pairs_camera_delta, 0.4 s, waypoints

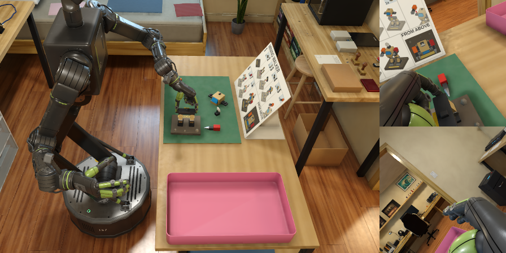R -225 139 1058, 85 -38 37, 53 56 -64, 96, tips 15 -12 123, 21 106 124, 4 106 125, -13 107 122, -28 104 102. L -13 -74 1539, -2 90 43, -100 -1 -2, 48, tips 15 -3 125, 15 -88 126, 6 -45 63, -10 -43 56, -22 -41 51. Base. Camera 1963, 4 -70 -72

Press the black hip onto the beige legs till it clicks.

R: position x=+0 y=+0 z=+0 | L: position x=+0 y=+1 z=+1 rotation rx=+0.2 ry=-0.1 rz=+0.1 grip=+6 thumb thumb_x=+0 thumb_y=+4 thumb_z=+1 index index_x=+0 index_y=-5 index_z=+1 middle middle_x=+0 middle_y=+0 middle_z=+0 ring ring_x=+0 ring_y=+0 ring_z=+0 little little_x=+0 little_y=+0 little_z=+0 | base forward=+0 left=+0 turn_left=+0.0
